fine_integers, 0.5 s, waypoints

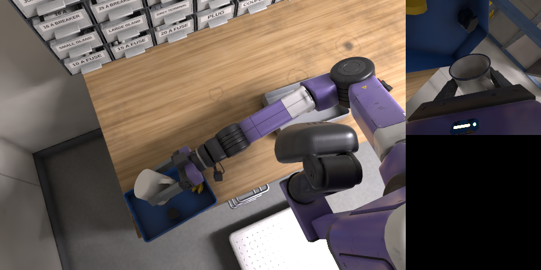R 594 450 120, -8 96 -28, -86 7 51, 79. Camera 423 368 988, 28 -12 -95, -39 -92 0
59366,45043,11984,-11244,18364,14507,7950

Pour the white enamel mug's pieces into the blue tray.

62825,44308,12255,-5762,23058,17530,6939
